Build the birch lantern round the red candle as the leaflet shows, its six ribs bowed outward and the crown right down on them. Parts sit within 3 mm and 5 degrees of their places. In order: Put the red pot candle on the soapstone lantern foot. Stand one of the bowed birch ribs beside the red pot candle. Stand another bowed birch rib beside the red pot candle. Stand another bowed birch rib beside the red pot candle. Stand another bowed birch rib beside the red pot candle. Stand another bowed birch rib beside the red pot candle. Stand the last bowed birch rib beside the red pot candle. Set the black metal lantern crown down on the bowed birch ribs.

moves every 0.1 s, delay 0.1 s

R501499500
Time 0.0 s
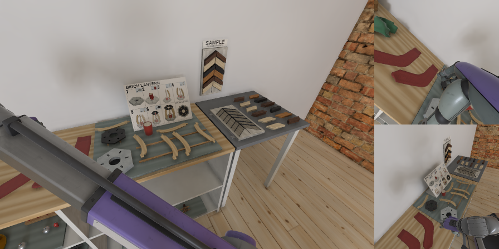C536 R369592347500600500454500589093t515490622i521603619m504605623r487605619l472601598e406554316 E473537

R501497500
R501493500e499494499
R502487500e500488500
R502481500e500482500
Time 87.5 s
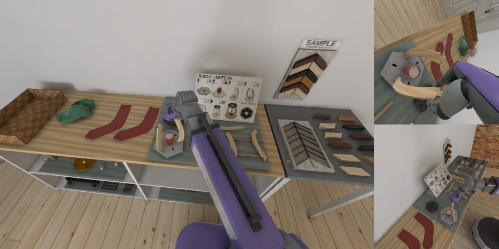C549 R487650390529583547404528510007t516529622i516569623m507533570r492529564l483531557e508603344 E507549

hold
R503500500
R505501500
R505502501
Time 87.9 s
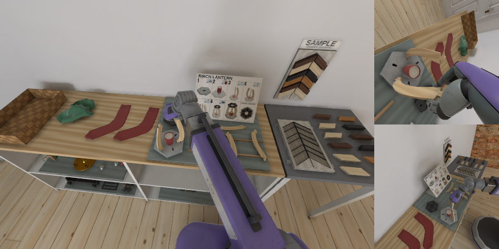C549 R488651390529583547404528510007t516529622i516569623m507533570r492529564l483531557e509603344 E507549

R503502501
R501502501
R500502500
R500502500
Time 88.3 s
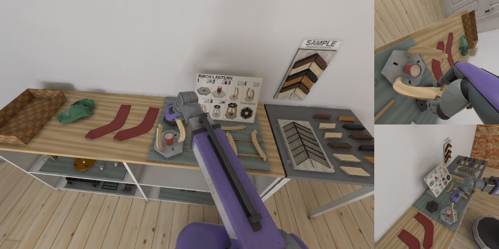C549 R488652391529583547404528510007t516529622i516569623m507533570r492529564l483531557e509604345 E507549

R501502501
R501502501
R501502500
R500502500
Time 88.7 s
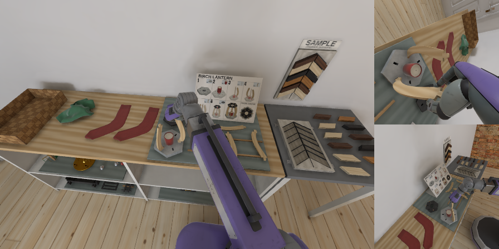C549 R488653392529583547404528510007t516529622i516569623m507533570r492529564l483531557e509605345 E507549

R499502499500500499500
R498503498
R498504498501499498500
R498504498
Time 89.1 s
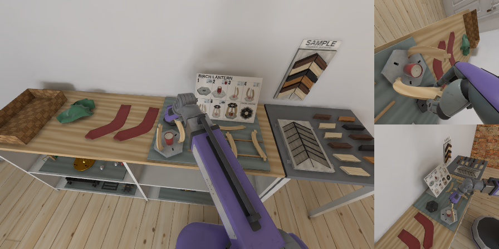C549 R487655391530583548405529510007t516529622i516569623m507533570r492529564l483531557e508607345 E507549

R498504498
R499505499500500499500
R500505499
R501504499
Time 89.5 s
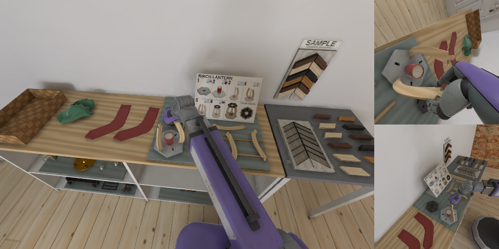C549 R486657391531582548405531509007t516529622i516569623m507533570r492529564l483531557e506609345 E507549

R501499499
hold
R501498500
hold
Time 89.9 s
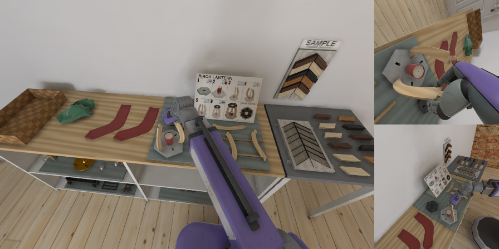C549 R486658391532582548405531509007t515529622i516569623m507533570r492529564l483531557e506609345 E507549

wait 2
Rt501509498i500492499
Rt501504499i500497499r500500499
Rt500499500i500501500r500499500
Rr499500500
Ri500501500r500501500
Rt500499500i500501500r500501500
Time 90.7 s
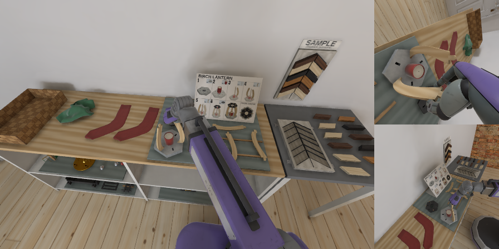C549 R486657391532582548405531509010t515527622i516570623m507533570r492528564l483531557e506609345 E507549

Rt500498500i500502500
Rt500493500i500506500m500500503r500500502l500500502
Ri500505500m500500507r499500503l500500506
Rm500502512r499501509l500499507
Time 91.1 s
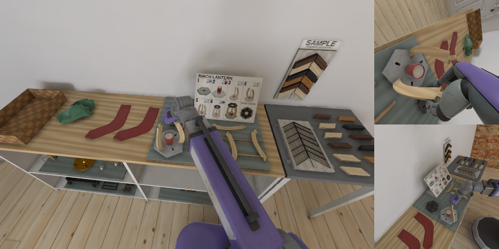C549 R486657391532582548405531509017t515522622i516575623m507533573r492529566l482531559e506609345 E507549

Rm500502507l500501508
Ri499500500m500501504r500501506l500501504
Ri499499500m500501503r500502504l500501503
Rr500501503l500501502
